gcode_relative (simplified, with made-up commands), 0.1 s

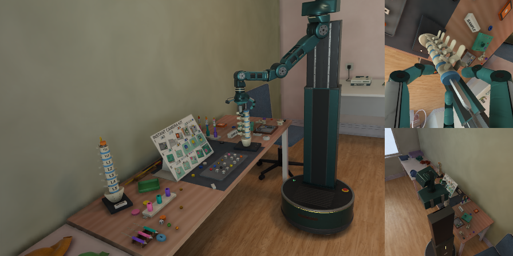R 426 -358 273, -48 -1 -88, -87 -6 48, 60, tips 0 -42 149, 31 18 143, -33 19 144. Base. Camera 2102 433 841, -76 -56 -33, -56 82 -12

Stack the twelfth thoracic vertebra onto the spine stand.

G91 G1 X-0.1 Y-0.1 Z1.0 A0.0 B0.0 C0.0 S73.1
M100 (thumb) 0.0 1.3 -0.8
